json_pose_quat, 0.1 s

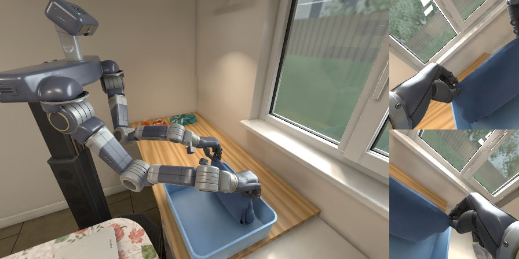R 674 -327 1032, 36 13 -92, 87 31 38, 1, tips 11 33 124, 21 48 125, 1 50 127, -13 47 122, -28 49 110. L 599 -112 1032, 38 6 -92, -91 -15 -38, 0, tips 19 -37 124, 23 -54 126, 4 -51 126, -13 -47 121, -27 -49 109. Base. Camera 438 -789 1542, 7 88 -46, 100 -8 0
{"right": {"position": [0.674, -0.327, 1.032], "rotation": [0.113, 0.566, 0.801, 0.160], "gripper": 0.001, "thumb": [0.011, 0.033, 0.124], "index": [0.021, 0.048, 0.125], "middle": [0.001, 0.050, 0.127], "ring": [-0.013, 0.047, 0.122], "little": [-0.028, 0.049, 0.110]}, "left": {"position": [0.599, -0.112, 1.032], "rotation": [0.148, -0.746, 0.637, -0.127], "gripper": 0.000, "thumb": [0.019, -0.037, 0.124], "index": [0.023, -0.054, 0.126], "middle": [0.004, -0.051, 0.126], "ring": [-0.013, -0.047, 0.121], "little": [-0.027, -0.049, 0.109]}, "base": [0.000, 0.000, 0.000]}

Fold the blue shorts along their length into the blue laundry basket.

{"right": {"position": [0.658, -0.333, 1.016], "rotation": [0.102, 0.568, 0.804, 0.144], "gripper": 0.000, "thumb": [0.018, 0.065, 0.111], "index": [0.019, 0.031, 0.116], "middle": [0.005, 0.038, 0.121], "ring": [-0.013, 0.046, 0.122], "little": [-0.028, 0.050, 0.110]}, "left": {"position": [0.583, -0.119, 1.016], "rotation": [0.135, -0.760, 0.627, -0.108], "thumb": [0.018, -0.066, 0.111], "index": [0.020, -0.038, 0.118], "middle": [0.005, -0.040, 0.121], "ring": [-0.013, -0.048, 0.121]}}
